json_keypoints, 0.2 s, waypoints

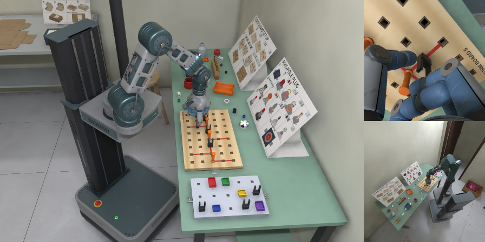R 329 233 67, 0 0 -100, -65 76 0, 38, tips 0 -29 158, -15 0 129, 0 29 158, 23 0 97. Base. Camera 934 -705 1042, -45 60 -66, 80 60 1
{"arm": {"points": [329.6, 232.9, 186.7, 348.3, 211.2, 66.6, 310.6, 255.4, 66.8], "thumb": [0.0, -28.5, 157.5], "index": [-14.9, 0.0, 129.5], "middle": [0.0, 28.5, 157.6], "ring": [22.7, 0.0, 96.9]}, "base": [0.0, 0.0, 0.000]}

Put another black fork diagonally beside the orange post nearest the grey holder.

{"arm": {"points": [332.4, 229.2, 206.1, 351.0, 207.2, 86.0, 313.5, 251.9, 86.2], "thumb": [0.0, -28.4, 157.6], "index": [-17.2, 0.0, 127.0], "middle": [0.0, 29.1, 157.0], "ring": [23.4, 0.0, 99.0]}, "base": [0.1, 0.0, 0.000]}
